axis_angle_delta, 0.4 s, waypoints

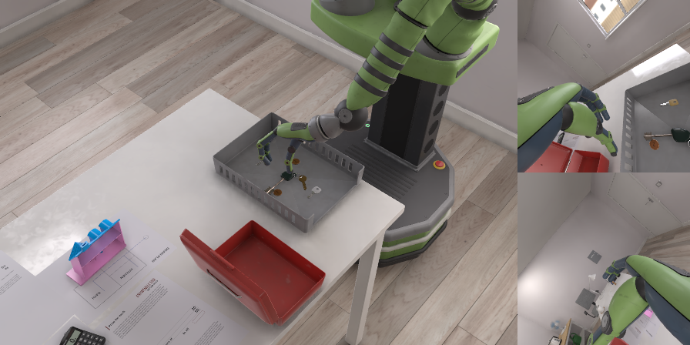R 653 -122 582, 75 66 -7, 66 -75 1, 118, tips 15 -28 141, 23 110 144, 6 110 144. L 698 101 164, 26 -16 -95, -39 88 -26, 44, tips 15 -11 147, 23 -70 144, 6 -71 144. Camera 1570 832 1345, -50 -46 -73, -67 74 -1

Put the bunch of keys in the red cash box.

right position: 0.0 0.0 0.0
left position: -8.0 -4.1 -11.0; rotation: 0.41 0.37 -0.84 31.2; gripper: 4.5; thumb: 0.0 0.0 0.0; index: 0.0 0.0 0.0; middle: 0.0 0.0 0.0
